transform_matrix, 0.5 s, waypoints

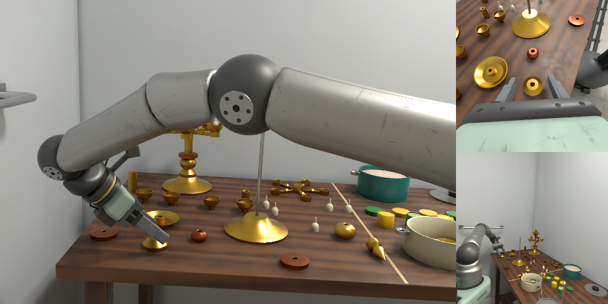R 645 130 38, -19 -71 -68, -97 26 0, 66. Base. Camera -4 566 376, 71 -67 -23, -68 -73 5
matrix: -0.178 -0.966 -0.187 0.645 -0.660 0.258 -0.705 0.130 0.730 -0.002 -0.684 0.038; gripper: 0.066
base: 0.000 0.000 0.000

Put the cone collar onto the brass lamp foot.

matrix: -0.179 -0.966 -0.187 0.645 -0.661 0.259 -0.704 0.130 0.729 -0.003 -0.685 0.018
